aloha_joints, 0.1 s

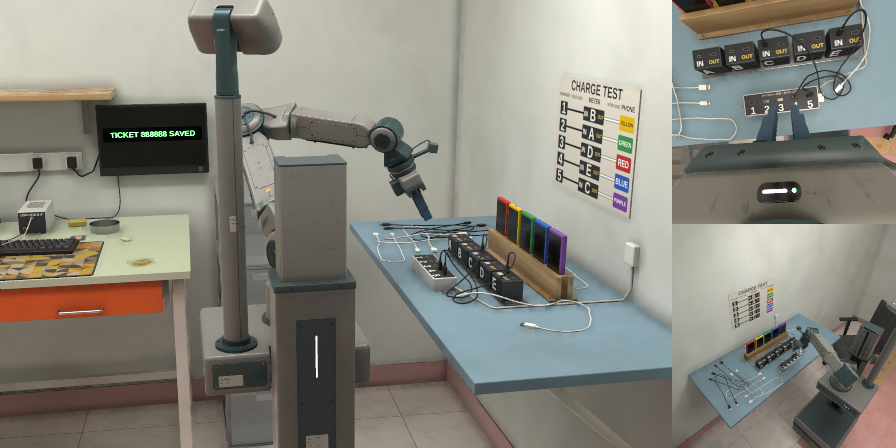R joints -22 54 -121 133 -121 -62 149, 197 -340 176, 1 -45 -89, -100 4 -3, 19. Torso joints 410. Base. Camera -1715 242 670, 95 -18 -25, -18 -98 0
[-0.379, 0.937, -2.120, 2.320, -2.117, -1.075, 2.599, 0.17, 0.410, 0.000, 0.000, 0.000]

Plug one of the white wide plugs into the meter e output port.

[-0.192, 0.798, -2.057, 2.257, -2.161, -1.144, 2.627, 0.17, 0.410, 0.000, 0.000, 0.000]
